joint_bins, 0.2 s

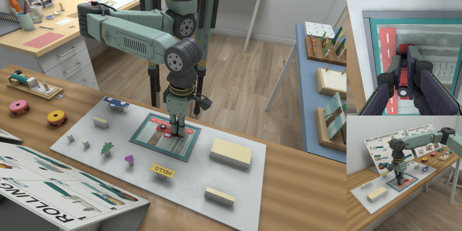R joints 57 102 -85 112 -77 90 -12, 682 -5 29, 0 -1 -100, 92 -39 0, 8. Torso joints 577. Base. Camera 1110 -30 496, -72 1 -69, 0 100 2

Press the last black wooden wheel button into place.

128 127 127 128 127 127 128 19 128 128 128 128
